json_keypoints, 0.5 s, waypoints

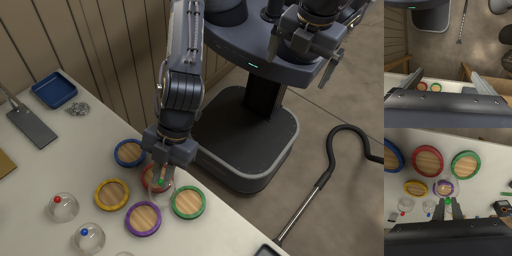R 686 125 918, 45 8 -89, -17 98 0, 15. L 374 244 1098, 0 0 -100, 0 100 0, 110. Camera 898 378 1594, -45 -35 -82, -62 78 0
{"right": {"points": [632.0, 115.7, 1024.6, 689.4, 108.0, 918.1, 683.4, 142.1, 918.0]}, "left": {"points": [374.2, 243.8, 1218.0, 373.9, 308.7, 1097.9, 373.9, 178.7, 1098.1]}}

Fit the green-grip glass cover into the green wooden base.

{"right": {"points": [599.1, 166.7, 1004.3, 655.9, 161.8, 897.8, 650.9, 190.5, 897.7]}, "left": {"points": [373.9, 243.8, 1218.0, 373.8, 308.8, 1098.0, 373.8, 178.8, 1098.0]}}
